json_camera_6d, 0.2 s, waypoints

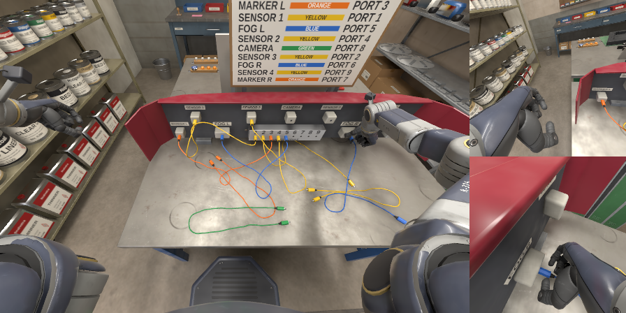R 541 -83 763, -24 28 93, 97 17 20, 16, tips 17 25 106, 17 69 108, 7 43 73, -10 41 64, -22 40 57. L -446 -84 484, 32 42 85, 50 68 -53, 15, tips 18 -26 106, 17 -69 107, 6 -44 74, -10 -41 66, -22 -40 59. Base. Head 0 52. Camera 1435, 0 -61 -79
{"right": {"position": [0.541, -0.083, 0.763], "rotation": [0.100, -0.946, 0.307, 0.966, 0.166, 0.198], "gripper": 0.016, "thumb": [0.017, 0.025, 0.106], "index": [0.017, 0.069, 0.108], "middle": [0.007, 0.043, 0.073], "ring": [-0.010, 0.041, 0.064], "little": [-0.022, 0.040, 0.057]}, "left": {"position": [-0.446, -0.084, 0.484], "rotation": [0.802, -0.597, -0.011, 0.501, 0.684, -0.530], "gripper": 0.015, "thumb": [0.018, -0.026, 0.106], "index": [0.017, -0.069, 0.107], "middle": [0.006, -0.044, 0.074], "ring": [-0.010, -0.041, 0.066], "little": [-0.022, -0.040, 0.059]}, "base": [0.000, 0.000, 0.000], "head": [-0.002, 0.908]}

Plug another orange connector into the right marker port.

{"right": {"position": [0.544, -0.083, 0.739], "rotation": [0.100, -0.946, 0.308, 0.966, 0.167, 0.199], "gripper": 0.015, "thumb": [0.017, 0.025, 0.106], "index": [0.017, 0.068, 0.108], "middle": [0.007, 0.044, 0.074], "ring": [-0.010, 0.041, 0.066], "little": [-0.022, 0.040, 0.058]}, "left": {"position": [-0.446, -0.084, 0.484], "rotation": [0.802, -0.597, -0.013, 0.501, 0.684, -0.529], "gripper": 0.015, "thumb": [0.018, -0.026, 0.106], "index": [0.017, -0.069, 0.108], "middle": [0.006, -0.044, 0.074], "ring": [-0.010, -0.041, 0.066], "little": [-0.021, -0.040, 0.059]}, "base": [0.000, 0.000, 0.000], "head": [-0.005, 0.907]}
